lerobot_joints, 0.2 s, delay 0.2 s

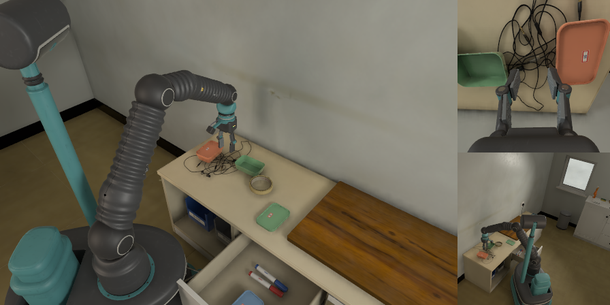R joints -56 34 88 0 63 5, 396 493 475, -5 -6 -100, -77 64 0, 45. Torso joints 89. Camera 399 -596 1282, 0 79 -61, 100 -4 -4
{"j1.pos": -55.5, "j2.pos": 33.7, "j3.pos": 87.6, "j4.pos": 0.5, "j5.pos": 62.8, "j6.pos": 5.2, "grip.pos": 47, "t1.pos": 89.0}

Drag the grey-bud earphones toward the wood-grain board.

{"j1.pos": -56.1, "j2.pos": 37.7, "j3.pos": 85.6, "j4.pos": 0.0, "j5.pos": 57.1, "j6.pos": 10.5, "grip.pos": 16, "t1.pos": 89.0}
